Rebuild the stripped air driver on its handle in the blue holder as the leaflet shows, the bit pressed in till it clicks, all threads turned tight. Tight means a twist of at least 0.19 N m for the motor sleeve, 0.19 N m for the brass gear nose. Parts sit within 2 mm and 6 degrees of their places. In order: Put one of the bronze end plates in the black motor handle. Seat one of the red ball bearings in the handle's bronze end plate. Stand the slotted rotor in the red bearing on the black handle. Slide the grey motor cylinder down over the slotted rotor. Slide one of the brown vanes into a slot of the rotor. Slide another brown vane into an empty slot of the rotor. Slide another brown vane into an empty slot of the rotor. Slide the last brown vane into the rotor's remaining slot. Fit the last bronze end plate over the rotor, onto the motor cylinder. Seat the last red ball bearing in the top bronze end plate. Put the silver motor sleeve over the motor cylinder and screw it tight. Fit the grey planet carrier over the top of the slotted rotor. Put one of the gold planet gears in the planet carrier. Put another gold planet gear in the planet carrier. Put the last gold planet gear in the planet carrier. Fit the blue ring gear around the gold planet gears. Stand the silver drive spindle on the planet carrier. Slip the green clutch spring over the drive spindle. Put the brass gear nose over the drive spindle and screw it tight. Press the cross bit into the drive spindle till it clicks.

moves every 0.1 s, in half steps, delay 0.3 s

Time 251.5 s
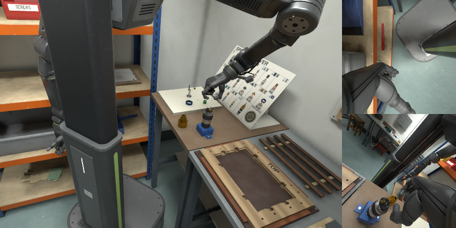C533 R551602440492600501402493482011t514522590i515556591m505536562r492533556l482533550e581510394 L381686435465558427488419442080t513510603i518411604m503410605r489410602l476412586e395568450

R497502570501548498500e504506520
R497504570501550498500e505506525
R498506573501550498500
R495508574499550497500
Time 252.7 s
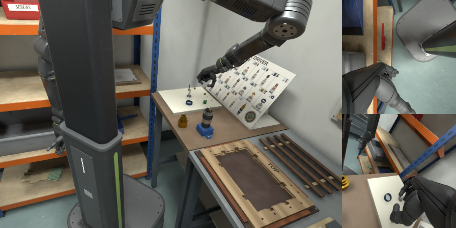C533 R551605478498600503422497563011t514522590i515556591m505536562r492533556l482533550e583516406 L381686435465558427488419442080t513510603i518411604m503410605r489410602l476412586e395568450

R496526604499548497500
R497530610501548498500
R495536614501548498500
R495544620501548498500
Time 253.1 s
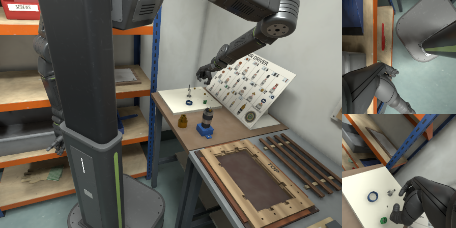C533 R550609493499600501443498582011t514522590i515556591m505536562r492533556l482533550e582518419 L381686435465558427488419442080t513510603i518411604m503410605r489410602l476412586e395568450

R499552623501548498500
R500562620501544498500
R499570609501538498500
R497572589501530498500
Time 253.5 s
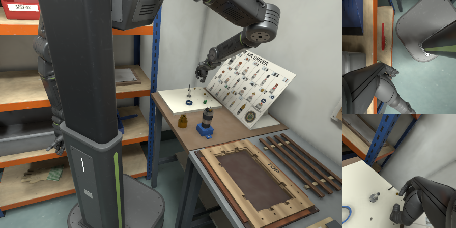C533 R550616513499600500467499595011t514522590i515556591m505536562r492533556l482533550e577526432 L381686435465558427488419442080t513510603i518411604m503410605r489410602l476412586e395568449

R498570566501524498500
R499562542501518498500
R499552523501512498500
R501534509
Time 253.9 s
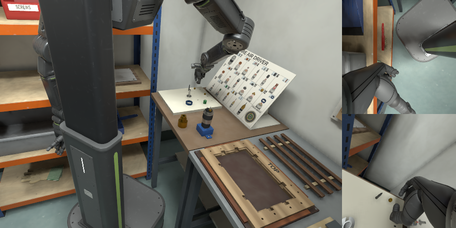C533 R549627531499600500488500599011t514522590i515556591m505536562r492533556l482533550e565538447 L381686435465558427488419442080t513510603i518411604m503410605r489410602l476412586e395568449

R501516503
hold
hold
hold
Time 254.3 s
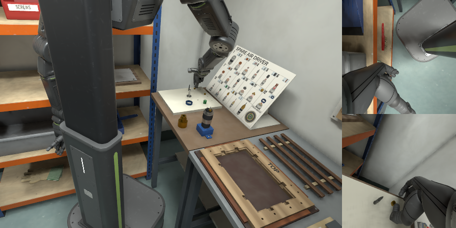C533 R549635535499600500495500600011t514522590i515556591m505536562r492533556l482533550e554544455 L381686435465558427488419442080t513510603i518411604m503410605r489410602l476412586e395568449

hold
hold
hold
R499500497
hold
R499500496
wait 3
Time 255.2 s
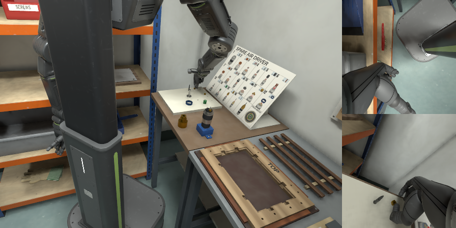C533 R549636535500600500495500600011t514522590i515556591m505536562r492533556l482533550e554544455 L381686435465558427488419442080t513510603i518411604m503410605r489410602l476412586e395568450

R499508497
R497516495
R497522495
R499518496
R501512498501500498500
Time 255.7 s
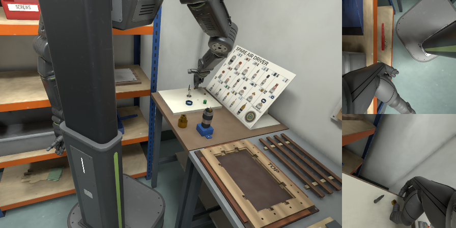C533 R550636535500600500495500600011t514522590i515556591m505536562r492533556l482533550e554544455 L381686435465558427488419442080t513510603i518411604m503410605r489410602l476412586e395568450

hold
hold
Ri499501501
hold
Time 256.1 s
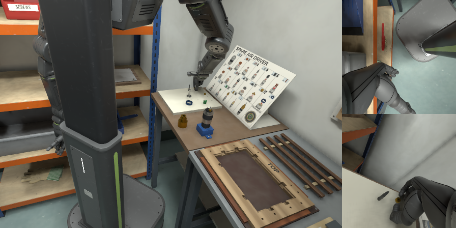C533 R549639534500600500495500600011t514522590i515556591m505536562r492533556l482533550e551546456 L381686435465558427488419442080t513510603i518411604m503410605r489410602l476412586e395568449

hold
Rt500504500i500496501
hold
Ri500496501
Rt500503500i500496500
Ri500496500
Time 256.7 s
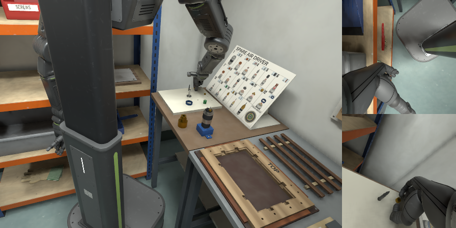C533 R549639534500600500495500600011t514522590i515556591m505536562r492533556l482533550e550546456 L381686435465558427488419442080t513510603i518411604m503410605r489410602l476412586e395568450

Rt500502500i500496500
Rt500502500i500496501
Rt500499500i500501500
Rt500501499i500499499m500500499r500500499
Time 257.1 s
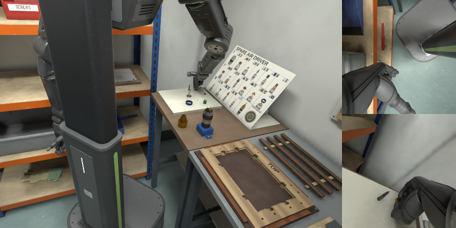C533 R549639534500600500495500600004t514527590i515550591m505536562r492533556l482533550e550546456 L381686435465558427488419442080t513510603i518411604m503410605r489410602l476412586e395568450

Rt501503498i501498498m500500497r500500497l500500498
R499494497
R499484497500498500500t500503499i500497499m500500497l500500498
R500468494500490500500m500500497r500500498l500500498e534476492
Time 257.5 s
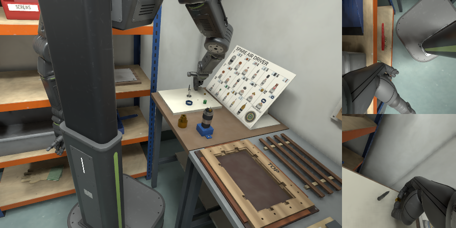C533 R549639534500600500495500600002t514527590i515548591m505536562r492533556l482533550e550546456 L381686435465558427488419442080t513510603i518411604m503410605r489410602l476412586e395568450

R500452485500480500500r500500498e551462485
R501442471503470499500t501503499i501497499m500500497r500500498l500500498e569448474
R500434454503462499500r500500498e578442460
R500434435503456499500r500501498l500501498
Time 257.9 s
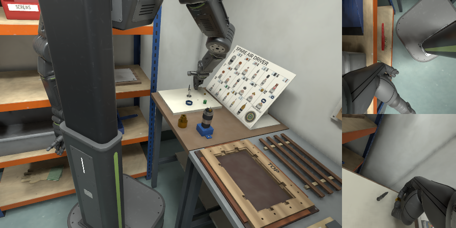C533 R549638534500600500493500600001t514528589i516547590m505536558r492533552l482533547e553545455 L381686435465558427488419442080t513510603i518411604m503410605r489410602l476412586e395568450

R498436420502454501500t500504499i500497499m500501498
R497442409502454501500
R497446403502454501500
R499448397502452501500i501496499r500501499
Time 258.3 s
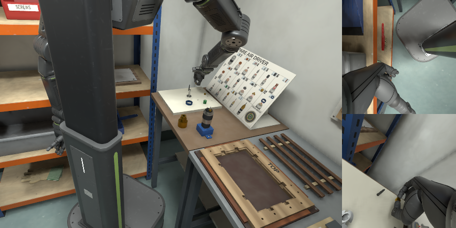C533 R550628528502600502474499597001t515528590i516547591m505537555r492534550l482533545e565536450 L381686435465558427488419442080t513510603i518411604m503410605r489410602l476412586e395568450

R499452391502452501500
R501454385501452503500
R501458379501454503500
R503462373501456503500
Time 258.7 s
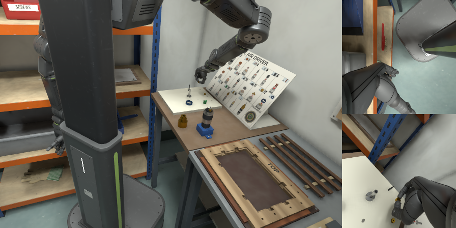C533 R550620515502600503452498588001t514529590i515547591m505538554r492534549l482534544e575529436 L381686435465558427488419442080t513510603i518411604m503410605r489410602l476412586e395568450

R501466370502458501500e517462400
R502468368502460501500
R502472368501462503500
R502476367499466502500
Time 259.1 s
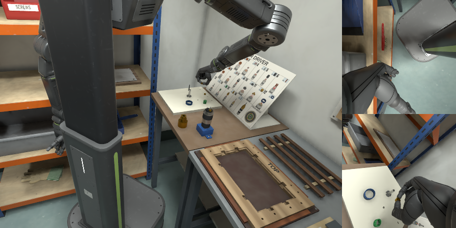C533 R551612493501600505429497570001t514529590i516547592m505538554r492535548l482534544e580525418 L381686435465558427488419442080t513510603i518411604m503410605r489410602l476412586e395568450

R502480367499468502500
R502484368499472502500
R503490373499476502500
R503498385499480502500
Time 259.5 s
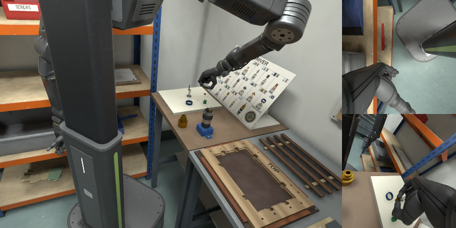C533 R552607471499600507415496553001t514529590i516547592m505538554r492535548l482534544e581517402 L381686435465558427488419442080t513510603i518411604m503410605r489410602l476412586e395568450

R502506400499484502500
R501514425499488502500
R501524452500492500500t502503499i500496497
R500524475
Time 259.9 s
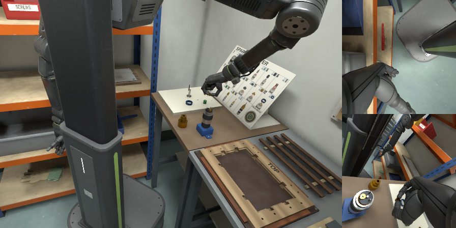C533 R552605450498600507408495540001t514529590i516547592m505538554r492535548l482534544e580510389 L381686435465558427488419442080t513510603i518411604m503410605r489410602l476412586e395568450

hold
hold
hold
hold
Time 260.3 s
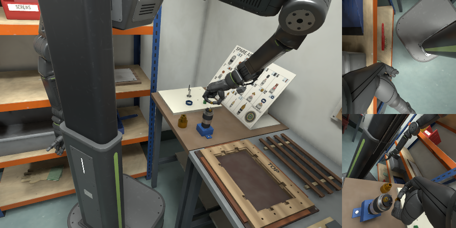C533 R553608440497600507406495535001t515528590i516547591m505538554r492535548l482534544e579508386 L381686435465558427488419442080t513510603i518411604m503410605r489410602l476412586e395568450

hold
hold
hold
R497498503
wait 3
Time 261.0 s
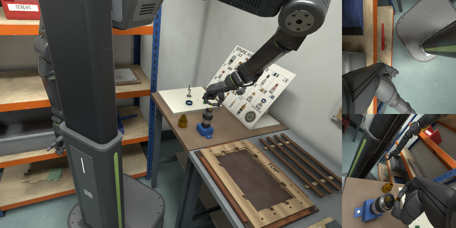C533 R553609439497600507406495534001t516528590i516547591m505538554r492535548l482534544e579508386 L381686435465558427488419442080t513510603i518411604m503410605r489410602l476412586e395568450

hold
R499502502498500499500
R499506502496500499500
R497508501
R497508501496500499500
R497506501t499504499
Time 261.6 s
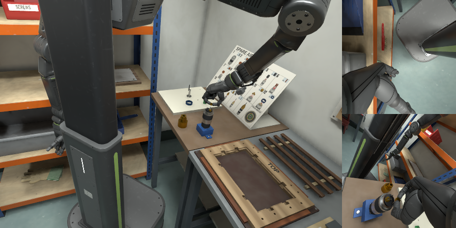C533 R553609440497600507406495534001t516528590i516547591m505538554r492535548l482534544e579509386 L381686435465558427488419442080t513510603i518411604m503410605r489410602l476412586e395568450

R497506501
R497506501
R498506499
R500506500
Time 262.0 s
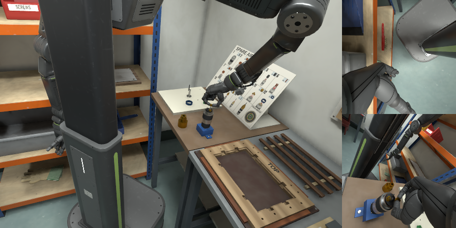C533 R553610440498600505406496534001t516528590i516547591m505538554r492535548l482534544e579510387 L381686435465558427488419442080t513510603i518411604m503410605r489410602l476412586e395568450

R500506500
R497506501
R497502501
hold
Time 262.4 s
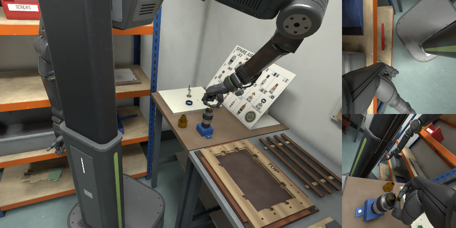C533 R553611440498600504406496534001t514528591i516547591m505538554r492535548l482534544e579511387 L381686435465558427488419442080t513510603i518411604m503410605r489410602l476412586e395568450

hold
R498502499
R498504499
R497506501
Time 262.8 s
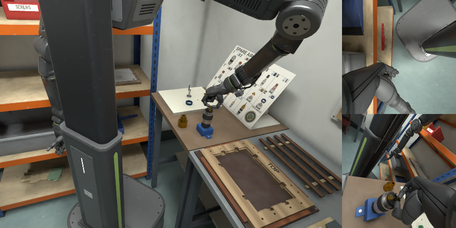C533 R553612440498600504406496534001t514528591i516547591m505538554r492535548l482534544e579511388 L381686435465558427488419442080t513510603i518411604m503410605r489410602l476412586e395568450

R499504502
hold
hold
R498500499
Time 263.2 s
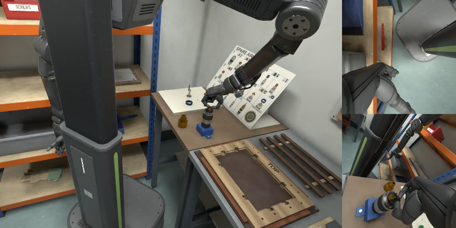C533 R552613440498600505406496534001t514528591i516547591m505538554r492535548l482534544e579511388 L381686435465558427488419442080t513510603i518411604m503410605r489410602l476412586e395568450

hold
hold
Rt500502499i500498499
Rt501500500i500499500
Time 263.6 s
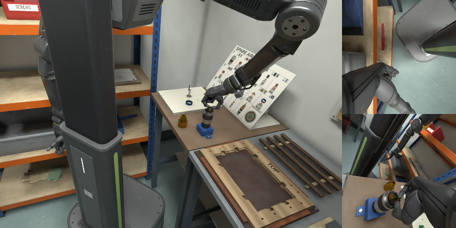C533 R553613440498600505406496534001t514528591i516547591m505538554r492535548l482534544e579512388 L381686435465558427488419442080t513510603i518411604m503410605r489410602l476412586e395568450

Rt500499500i500501500
Rt500498500i500502500
Rt500498500i500503500
Rt500497500i500503500
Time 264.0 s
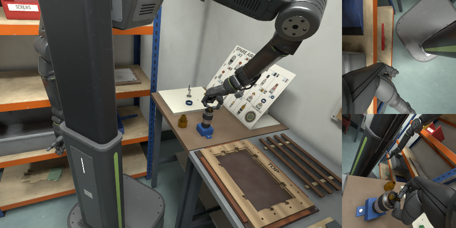C533 R553613440498600505406496534002t514528591i515547591m505538554r492535548l482534544e579512388 L381686435465558427488419442080t513510603i518411604m503410605r489410602l476412586e395568450

Ri499504500m500500502r500500502l500500501
Rt500499500i499504500m500499505r500498503l501498502
Rm500500505r500499505l501498503
Rm500500505
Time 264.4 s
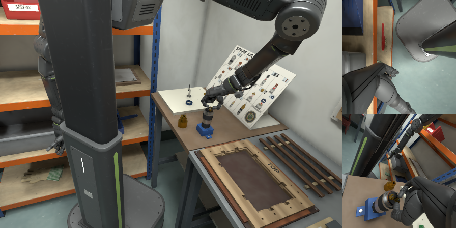C533 R553613440498600505406496534006t514525591i515551591m505538554r492535548l482534544e579512388 L381686435465558427488419442080t513510603i518411604m503410605r489410602l476412586e395568450

Rm500500504
Rr500500502l500500501
R497496501l500500501
R497490501l500500501
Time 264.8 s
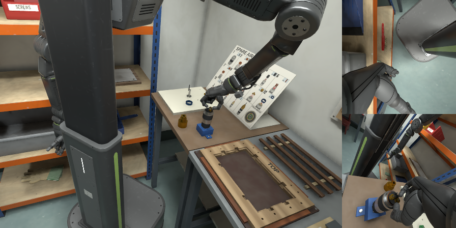C533 R553613440498600505406496534008t514525591i515554591m505537560r492534553l483532547e579512388 L381686435465558427488419442080t513510603i518411604m503410605r489410602l476412586e395568450

R497480501l500500501
R498470499
R500462500m500500501l500500501
R500458500
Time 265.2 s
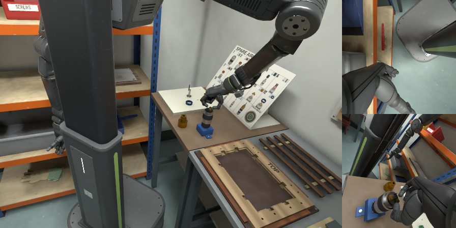C533 R553612440498600504406496534008t514524591i515554591m505537562r492534555l482532549e579511388 L381686435465558427488419442080t513510603i518411604m503410605r489410602l476412586e395568450

R497466501
R497480501l500501501
hold
hold
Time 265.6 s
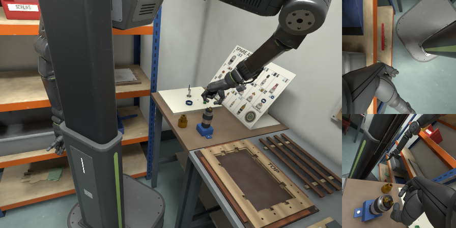C533 R553606440498600505406497534008t514524591i515554591m506537562r492534555l482532550e579508386 L381686435465558427488419442080t513510603i518411604m503410605r489410602l476412586e395568450

hold
R501488517500504500500t500498500i500502500
R504478535500508500500
R507478563498514499500
R508488587498520499500
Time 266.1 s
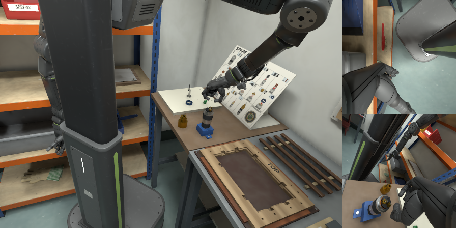C533 R553605440498600505406496534008t514524591i515554591m506537563r492534555l482533550e579506385 L381686435465558427488419442080t513510603i518411604m503410605r489410602l476412586e395568450

R511500611499528497500e514534555
R515510624501536498500
R515516631501542498500
R515522631500544500500
